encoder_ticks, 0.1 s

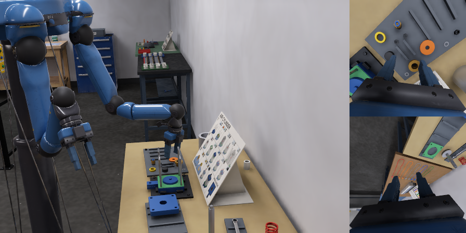R joints 40 4 140 1 -113 0, 382 -470 332, 40 -33 -86, 64 77 0, 43. L joints -6 17 77 -3 -104 -24, 506 183 82, -16 6 -99, 49 87 -2, 58. Torso joints 845. Base. Camera 901 -1451 843, -21 92 -32, 98 21 -3
2509,2094,3636,2055,765,2046,43,1980,2245,2927,2015,866,1772,58,845,0,0,2048

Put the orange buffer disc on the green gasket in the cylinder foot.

2517,2098,3625,2061,770,2042,43,1973,2248,2923,2014,865,1779,58,845,-6,40,2050
